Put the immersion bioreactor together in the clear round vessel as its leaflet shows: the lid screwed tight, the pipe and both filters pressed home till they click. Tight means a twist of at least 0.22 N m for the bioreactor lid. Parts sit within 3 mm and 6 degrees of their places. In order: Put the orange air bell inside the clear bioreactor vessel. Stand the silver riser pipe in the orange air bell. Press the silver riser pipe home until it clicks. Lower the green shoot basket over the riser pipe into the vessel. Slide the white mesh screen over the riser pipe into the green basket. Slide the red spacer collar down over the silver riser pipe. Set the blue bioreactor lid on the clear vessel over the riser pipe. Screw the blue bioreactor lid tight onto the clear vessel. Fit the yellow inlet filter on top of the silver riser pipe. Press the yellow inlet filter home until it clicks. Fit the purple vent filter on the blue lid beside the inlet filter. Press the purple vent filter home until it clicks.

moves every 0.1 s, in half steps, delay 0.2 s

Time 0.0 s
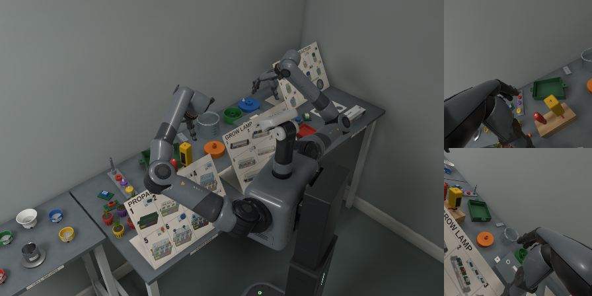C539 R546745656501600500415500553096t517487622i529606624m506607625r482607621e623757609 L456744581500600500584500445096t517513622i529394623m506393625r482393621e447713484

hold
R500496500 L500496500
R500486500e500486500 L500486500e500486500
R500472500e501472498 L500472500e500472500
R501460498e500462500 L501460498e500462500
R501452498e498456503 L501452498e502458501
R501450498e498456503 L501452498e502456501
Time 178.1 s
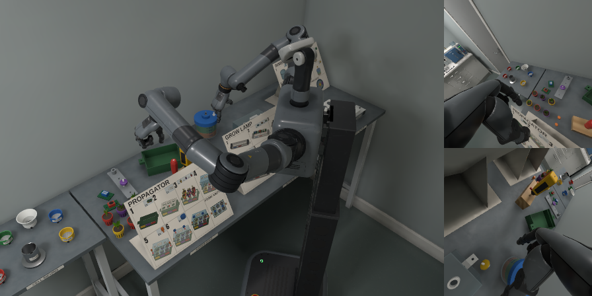C539 R498780675515588546433543439070t517487622i529604624m506544575r487540566e583688684 L434719534515597520595480524026t517484624i526426625m506456575r487460567e501684458

R452412464483526508500 L501524491514468493500t500501500
R452412464485528509500 L501526491514470493500t500496499i499507499m500500498r500500499
R453412462485528509500 L502526489514470493500t500497500i500501500m500500499r500501500
R453412462483526511500 L503526488515468495500t500496499i500503499r500500499
R451412461485526512500 L503526488515468495500t501492499i500505499m500500499r500500498
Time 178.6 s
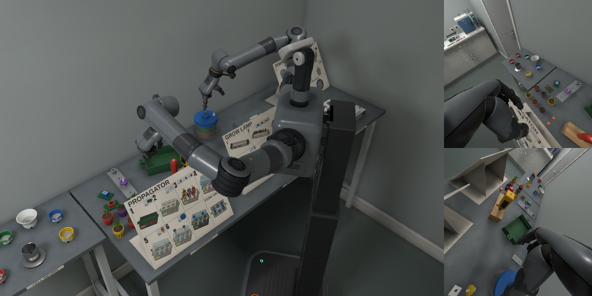C539 R484755663518594528417529453070t517487622i529604624m506544575r487540566e581690685 L434726532514592537582469547015t517478624i525436625m506456574r487460566e502686456

R453414462488526511500 L504526491515470495500t500497500i500499500m500500501r500499500
R453414462488526511500 L504526491517470496500t500497500i500502500m500501500
R453414462487526513500 L504526491516470498500t499501501i500495501m500500501r500500502
R454414461489526514500 L502526489516470498500
R454414461490526515500 L504526491517468499500t500501500
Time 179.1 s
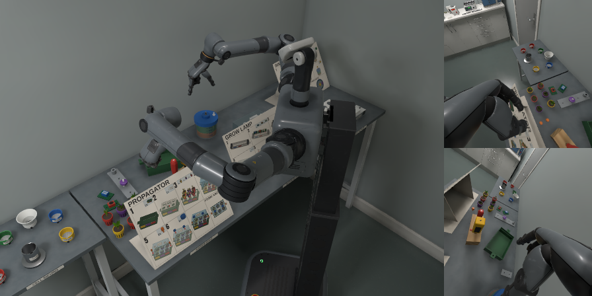C539 R471731652512599511405515473070t517487622i529604624m506544575r487540566e570700688 L435733530503585553564457564008t517471623i525438624m506456574r487459566e506688452

R454416461490526515500 L505526489516468501500i500499500
R459424464492520512500 L506534487512476500500
R466434468495514508500 L504540486509482501500
R479460481 L503528492
R493488493 L502508497502498501500
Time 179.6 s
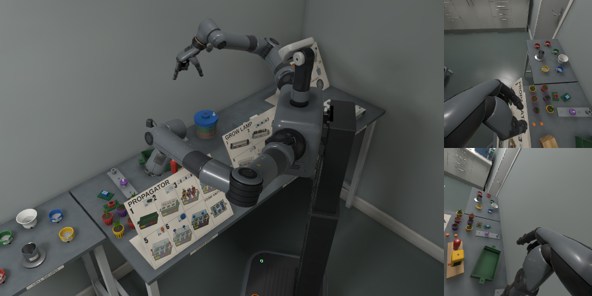C539 R458709641501600501400501494070t517487622i529604624m506544575r487540566e552703686 L435741527488577563546448572010t517472623i525435625m506456575r487460567e511689449

L502500501
hold
hold
hold
R500500500500502500500
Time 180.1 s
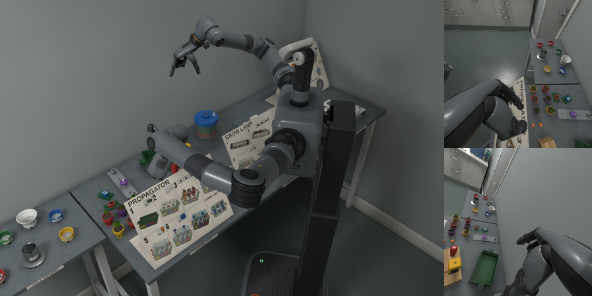C539 R456706640500600500400500496070t517487622i529604624m506544575r487540566e546702685 L435743526485575564544447573010t517472623i525435625m506456575r487460567e513689448

L497500498
R500500500500500500500 L498500499
hold
hold
hold
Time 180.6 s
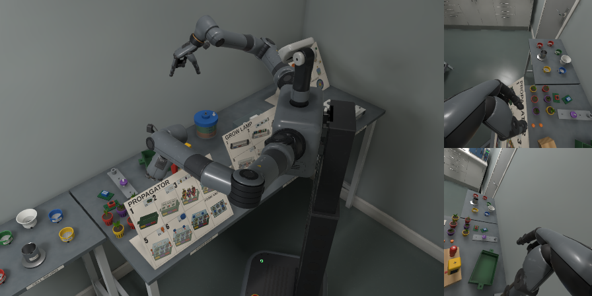C539 R456706640500600500400500496070t517487622i529604624m506544575r487540566e547702685 L435743526485576564544447573010t517472623i525435625m506456575r487460567e512689448

hold
B500500495
B500500488
B500500478
R502500504 B500500469
B500500461
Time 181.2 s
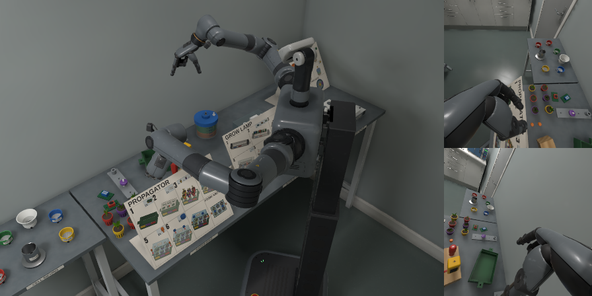C539 R458706642500600500400500499070t517487622i529604624m506544575r487540566e548702685 L434743529487575564545447572010t517472623i525435625m506456575r487460567e511689449

R502500504 L501500505 B500500455
B500500448
R502500501 B500500442
L500498500 B500500437
B500500432
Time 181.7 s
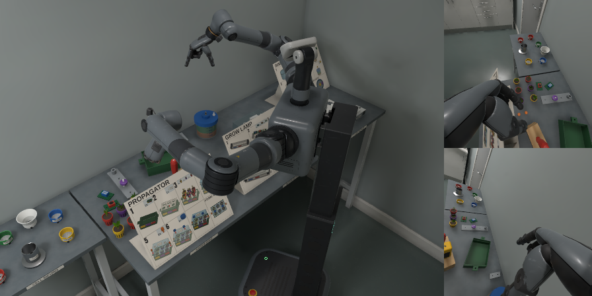C539 R474706661500600500401500515070t517487622i529604624m506544575r487540566e568702688 L432743554498575566557447563010t517472623i525435625m506456575r487460567e495690460

R503500503 B500500427
L501500502 B500500424
B500500421
B500500418
B500500417
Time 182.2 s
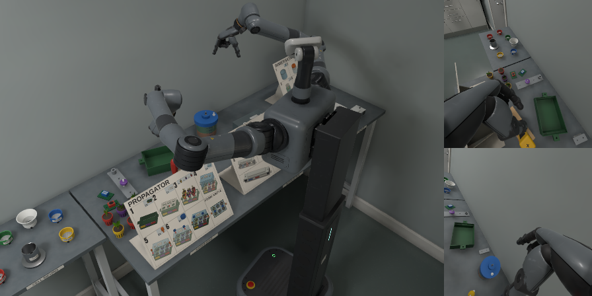C539 R506706686500600500409500541070t517487622i529604624m506544575r487540566e603702686 L436743594515576564572447545010t517472623i525435625m506456575r487460567e472690486

B500500418
B500500419
B500500420
B500500422
B500500425
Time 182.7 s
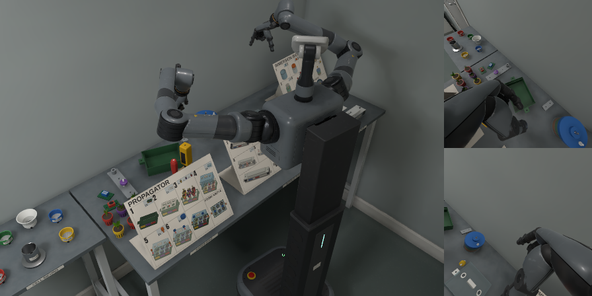C539 R549706702500600500426500567070t517487622i529604624m506544575r487540566e641702673 L454743636534576556582447521010t517472623i525435625m506456575r487460567e455690522

B500500430
R499498498 B500500435
B500500441
B500500446
L498500496 B500500454
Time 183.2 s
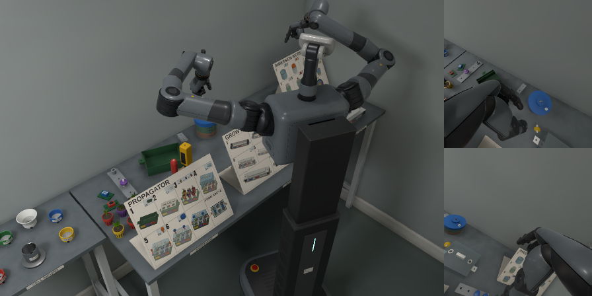C539 R589706705500600500447500585070t517487622i529604624m506544575r487540566e671702651 L480743667548576545585447498010t517472623i525435625m506456575r487460567e450690558

R497500499 B500500461
B500500468
L497500499 B500500476
B500500485
R496498501 L496500498 B500500493
